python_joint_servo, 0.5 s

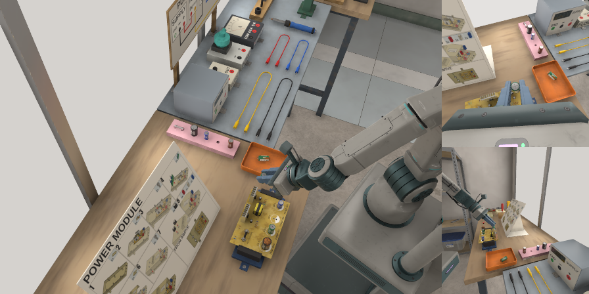R joints -62 0 -4 134 113 -36 105, 380 280 156, 68 7 -73, 10 -99 0, 17. Torso joints 386. Camera 115 844 1140, 35 -46 -82, -76 -65 5
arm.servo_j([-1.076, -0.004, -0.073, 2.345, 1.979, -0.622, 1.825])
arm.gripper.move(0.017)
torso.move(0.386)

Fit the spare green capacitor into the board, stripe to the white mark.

arm.servo_j([-1.212, 0.116, 0.077, 2.421, 1.918, -0.748, 2.227])
arm.gripper.move(0.000)
